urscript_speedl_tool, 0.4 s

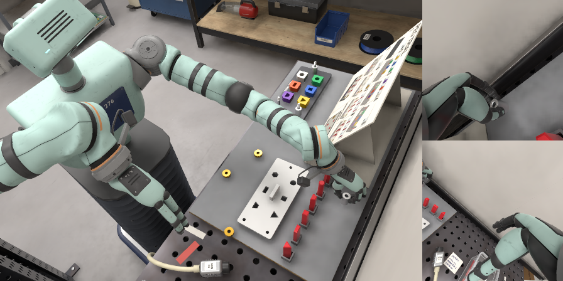R -175 499 254, 0 100 0, 76 0 -65, 81, tips 13 -10 103, 18 89 104, 3 89 105. L 210 786 393, 0 100 1, -90 0 43, 13, tips 13 -27 104, 18 -52 105, 4 -52 105. Base. Camera 866, -14 78 62, 98 18 0

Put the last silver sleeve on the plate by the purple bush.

speedl(in_tool([0.000, 0.000, 0.000, 0.00, 0.00, 0.00]), a=5) # right
rq_move(0) # right
set_thumb([0.000, 0.000, 0.000]) # right
set_index([0.000, 0.000, 0.000]) # right
set_middle([0.000, 0.000, 0.000]) # right
speedl(in_tool([0.000, 0.006, -0.005, 0.00, 0.00, 0.00]), a=5) # left
rq_move(255) # left
set_thumb([0.000, 0.000, 0.000]) # left
set_index([0.000, 0.000, 0.000]) # left
set_middle([0.000, 0.000, 0.000]) # left
set_base([0.000, 0.000, 0.000])
